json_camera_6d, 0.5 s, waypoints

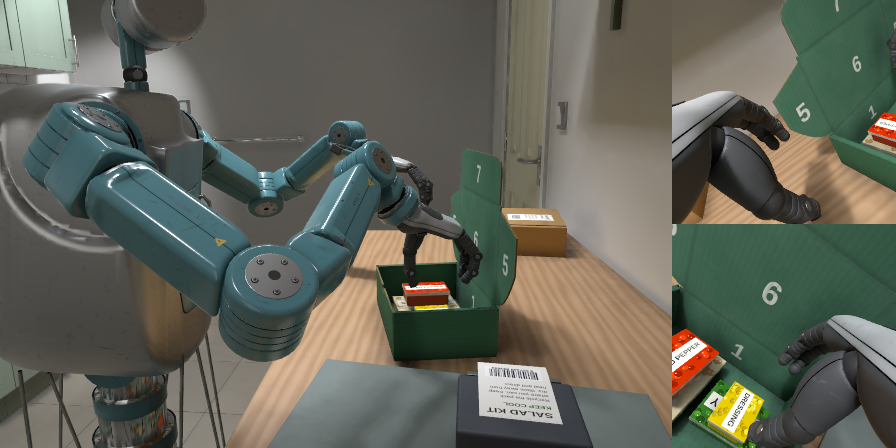R 165 83 827, 11 91 40, 99 -14 4, 67, tips 15 6 124, 21 88 125, 4 88 125. L 148 -38 1105, 18 98 -14, -90 22 38, 68, tips 15 -5 125, 21 -88 125, 4 -88 125. Base. Camera 1230, -4 -98 -21
{"right": {"position": [0.165, 0.083, 0.827], "rotation": [-0.087, -0.393, 0.916, 0.990, -0.135, 0.036], "gripper": 0.067, "thumb": [0.015, 0.006, 0.124], "index": [0.021, 0.088, 0.125], "middle": [0.004, 0.088, 0.125]}, "left": {"position": [0.148, -0.038, 1.105], "rotation": [-0.401, -0.055, -0.914, -0.899, 0.215, 0.382], "gripper": 0.068, "thumb": [0.015, -0.005, 0.125], "index": [0.021, -0.088, 0.125], "middle": [0.004, -0.088, 0.125]}, "base": [0.000, 0.000, 0.000]}

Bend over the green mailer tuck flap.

{"right": {"position": [0.182, 0.003, 0.747], "rotation": [-0.118, -0.327, 0.938, 0.926, -0.376, -0.014], "gripper": 0.067, "thumb": [0.015, 0.006, 0.124], "index": [0.021, 0.088, 0.125], "middle": [0.004, 0.088, 0.125]}, "left": {"position": [0.186, -0.112, 1.014], "rotation": [-0.357, 0.073, -0.931, -0.803, 0.486, 0.346], "gripper": 0.050, "thumb": [0.015, -0.014, 0.125], "index": [0.021, -0.080, 0.125], "middle": [0.005, -0.083, 0.125]}, "base": [0.000, 0.000, 0.000]}
